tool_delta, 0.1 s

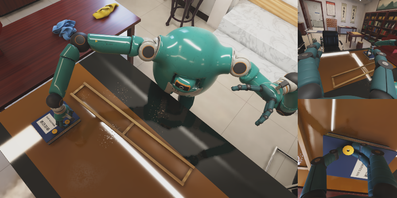R -360 1083 468, -1 100 1, -47 0 -88, 21, tips 0 -20 146, 12 19 147, -12 18 147. L 421 623 362, -89 7 -45, -46 -6 89, 126, tips 0 75 145, 12 -74 147, -12 -74 147. Base. Camera 1904, 8 86 51, 100 -9 0

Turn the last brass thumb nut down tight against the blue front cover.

R500500501500500502483t500511495i500492496m500490496 L500500500 B500500500
